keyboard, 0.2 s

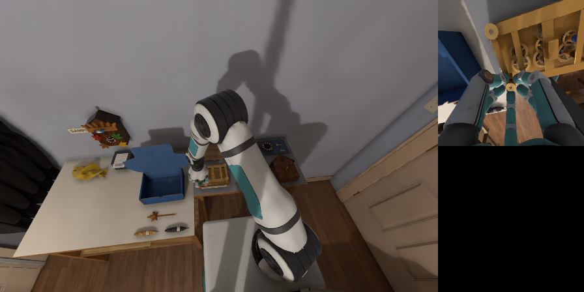R -106 864 433, 0 100 0, 45 0 -89, 23, tips 0 -19 146, 18 -6 146, 11 16 146, -12 16 146, -19 -6 146. Base. Camera 1829, 0 78 62, 100 0 0

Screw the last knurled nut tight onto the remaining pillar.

> r1 e1 x7 thumb 0 5 0 index -5 2 0 middle -2 -4 0 ring 3 -4 0 little 5 1 0
